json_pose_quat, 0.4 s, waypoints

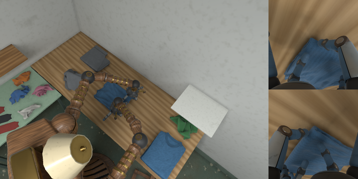R 503 391 848, -3 14 -99, -20 97 14, 42, tips 0 -31 179, 146 0 157, 0 31 179, -146 0 158. L 714 476 848, -3 15 -99, 20 -97 -15, 42, tips 0 31 179, 146 0 158, 0 -31 179, -146 0 157. Base. Camera 244 -260 2520, 28 41 -87, 88 -47 6
{"right": {"position": [0.503, 0.391, 0.848], "rotation": [0.007, 0.101, -0.992, -0.071], "gripper": 0.042, "thumb": [0.000, -0.031, 0.179], "index": [0.146, 0.000, 0.157], "middle": [0.000, 0.031, 0.179], "ring": [-0.146, 0.000, 0.158]}, "left": {"position": [0.714, 0.476, 0.848], "rotation": [0.074, -0.992, -0.099, 0.006], "gripper": 0.042, "thumb": [0.000, 0.031, 0.179], "index": [0.146, 0.000, 0.158], "middle": [0.000, -0.031, 0.179], "ring": [-0.146, 0.000, 0.157]}, "base": [0.000, 0.000, 0.000]}

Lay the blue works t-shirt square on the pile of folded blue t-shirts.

{"right": {"position": [0.504, 0.391, 0.825], "rotation": [0.004, 0.101, -0.993, -0.053], "thumb": [0.000, -0.030, 0.179], "index": [0.147, 0.000, 0.157], "middle": [0.000, 0.030, 0.179]}, "left": {"position": [0.714, 0.475, 0.825], "rotation": [0.058, -0.993, -0.098, 0.004], "index": [0.146, 0.000, 0.157]}, "base": [0.000, 0.000, -0.001]}
